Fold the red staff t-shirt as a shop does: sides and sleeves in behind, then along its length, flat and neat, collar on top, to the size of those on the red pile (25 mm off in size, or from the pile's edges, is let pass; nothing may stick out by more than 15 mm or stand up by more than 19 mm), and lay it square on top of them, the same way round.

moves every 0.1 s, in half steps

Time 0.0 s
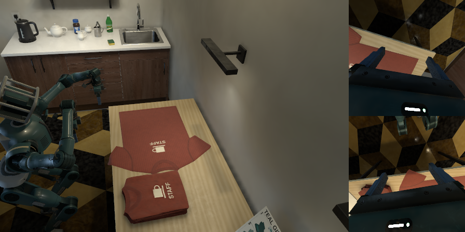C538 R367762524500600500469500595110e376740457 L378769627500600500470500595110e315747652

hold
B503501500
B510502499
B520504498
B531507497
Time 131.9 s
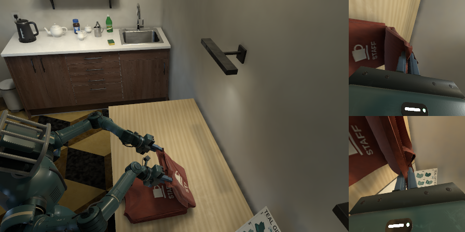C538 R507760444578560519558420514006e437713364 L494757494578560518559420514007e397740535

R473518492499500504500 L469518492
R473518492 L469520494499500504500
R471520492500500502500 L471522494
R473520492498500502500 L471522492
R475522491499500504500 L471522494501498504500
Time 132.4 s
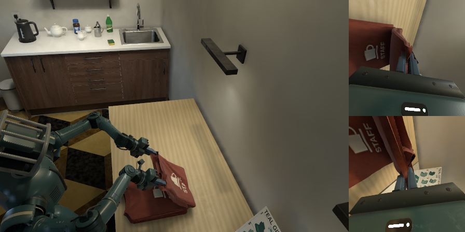C538 R499765441576562519560422515006e437714361 L485763492576562517561422514007e395743538

R475524493 L473524494499498504500
R475524493499500504500 L475524493499500504500
R477526493e498496498 L473526494
R477526493498502502500e500498498 L475526493501500504500
R479524493 L477524495
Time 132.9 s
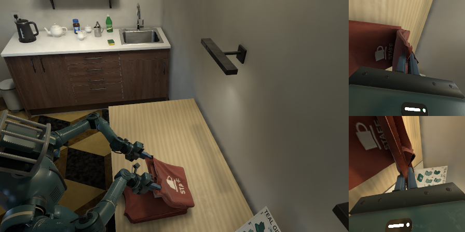C538 R492772440574564518562423515006e437714359 L478770490574565517563424514007e393745540

R481522493498500502500 L481522494498500502500
R487516496 L485518496
R490512497500500502500 L490512497
L494506501500498502500
hold
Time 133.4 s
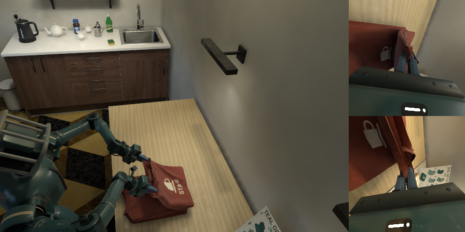C538 R489776439574565518563424515006e438716358 L475774489574566516564425515007e392747541

L500500500
hold
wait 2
R496506499 L496504499
R492512497 L490512497
R487518496498500502500 L484520498500500502500
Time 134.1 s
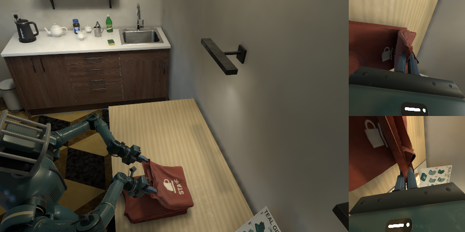C538 R488777438573565518564424515006e438716358 L474776489573566517564425515007e392748541

R485522494 L482522498e493500507
R481526494e502506500 L481524496e493504505
R481528493498500502500 L479526495498500502500e494512503
R481526494 L479528495e494514503
R481532494 L479532495500500502500e495510505
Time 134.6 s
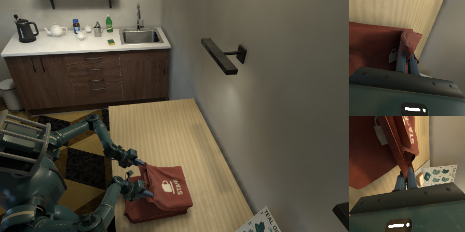C538 R483783437572567518565426516006e439718358 L469782488572567516565426515007e390750543

R481530494500500502500 L479530495500500502500e496514501
R481528494 L479528495500500502500e494514503
R481526494498500502500 L479530497
R483530494 L481532496499500504500
R483528494 L483530496
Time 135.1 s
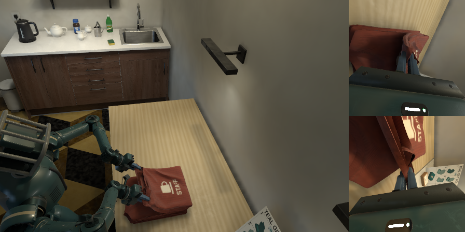C538 R479791436571568517566427517006e440721358 L464790486571568516567427515007e388754543

R483530494500500502500 L481532494e496524499
R483530494 L481532494e494538497
R483528494 L483530496500498502500
R483528494498500502500 L483530496
R483528496 L481532496500500502500
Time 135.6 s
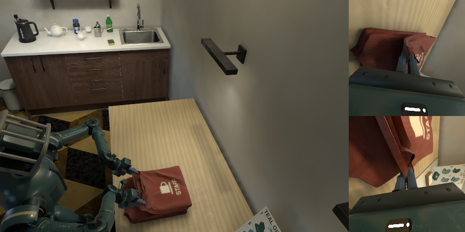C538 R474799434570569517567428517006e441725359 L459799485570570516568428516007e387761543

R483530496 L481532496
R481530494500500502500 L481530496498500502500e490526499
R481526494 L481526496e490530497
R483524494498500502500 L481522496500498502500e490528499
R488518498498500502500 L486518498500498502500e494520497
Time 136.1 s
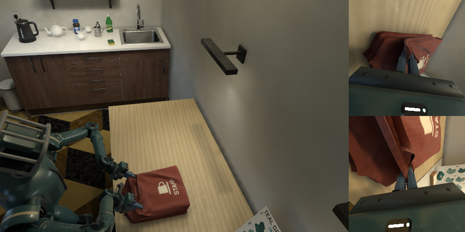C538 R469806433569570517568429517006e442730360 L454806484569570516569429516007e384767543

R492512497 L492512499
R496508499 L496506501500500502500
hold
hold
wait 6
R498502498498500502500 L498502500
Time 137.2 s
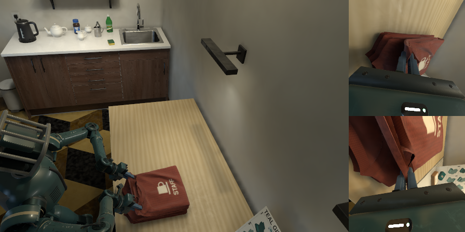C538 R468807433569570517568429517006e442731360 L453807484569571515569430516007e384769543

R496504499499500504511 L496504499499500504511
R494506499499500504500 L492506499499500506500
R494508497499500506516 L490506499499500506517
R492510497499500506500 L490506497499500506500
R492508499499500506508 L492506497499500506507
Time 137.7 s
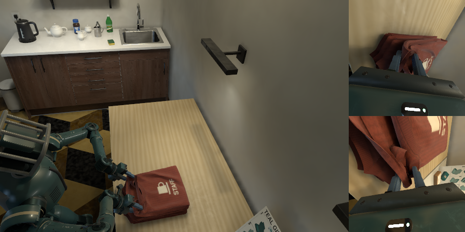C538 R467809433566574516571432517030e442731360 L451808483566574515572433517030e383769543

R494506501499500504500 L494506497499500504500
R498504500499500504500 L496504499499500504500
L498502498
hold
hold
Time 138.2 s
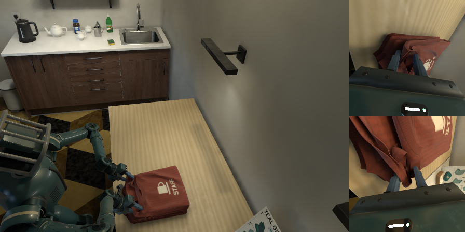C538 R466810433564576516573435518034e442731360 L450809483563576514574435517034e384769543

hold
hold
hold
L500502500
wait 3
R498502498499500504500 L498500498499500504500
R496504499499500508500 L496502499499500508500
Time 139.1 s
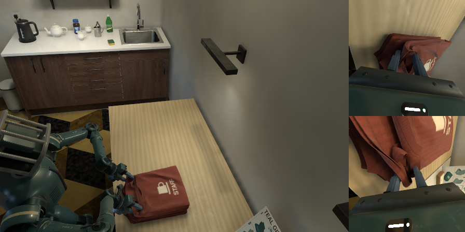C538 R466810432562577515575436518034e442731360 L450809483562577514575437518034e384769543

R494506499498500512500e498490500 L496504499498500512500
R492506497496500515500 L494506499496500515500
R490506497494500517500 L492506497496500517500
R488506498494500519500 L489506495496500519500
R486508498495500521500 L487506496494500519500
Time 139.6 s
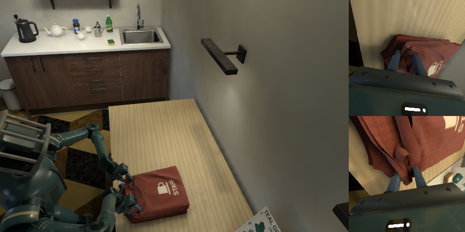C538 R463811432551585512583448520034e442729359 L448811482550586511584449519034e385768542

R485508496495500521500 L488506498494500519500
R485508496496500519500 L486506498496500519500
R483508496496500519500 L483506496496500519500
R481508494494500519500 L483506496496500519500
R479510495494500517500 L483504496496500517500
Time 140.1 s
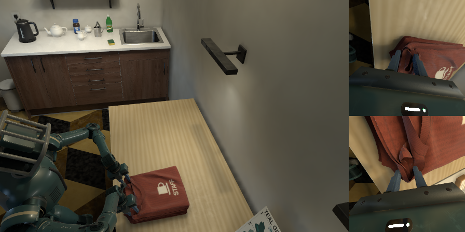C538 R459813431536593509590463522033e442729359 L444813481535593508591464521034e386768541

R481508494497500510500 L483504496497500510500
R479508495499500508500 L481504494499500506500
R481508494 L481504496499500504500
R481508494499500504500e499496506 L485504496
R485508496e501496504 L490502497498500502500e499494504
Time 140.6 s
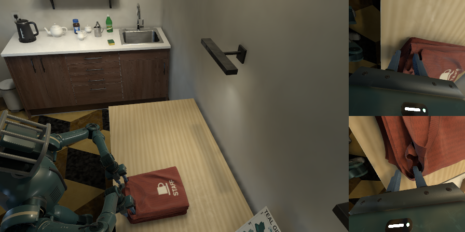C538 R455814430531595508592468522034e442728358 L439814480530595507593469521034e386768542

R492504499498500502500 L492502499
hold
R496504499
hold
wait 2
R492500497 L494496499
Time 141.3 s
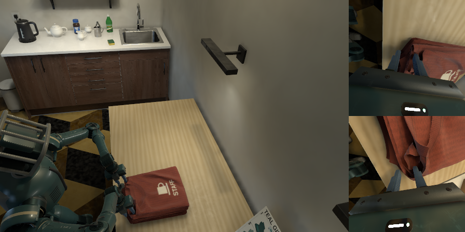C538 R455814430531595507592469522033e442728359 L439814480530595506593470522034e386767542

R485494496500500502503 L488490498
R483484496500500500503 L483482496
R483476496500500500495 L483476494500500502503
R483472496498500502500 L483472496501500504503
R485466496499500504496 L485468496499500504494
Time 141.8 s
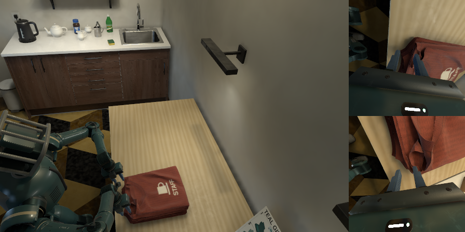C538 R450810429529595507593470522031e441725357 L435809479528596506593471521037e386766542

R490464497499500506500 L492464497499500504500
R496464499499500506495 L496464499499500506487
R502464500499500506500 L500464500499500506500
R504464501499500504495 L504464501499500506482
R508464503499500504500 L510466503499500506500
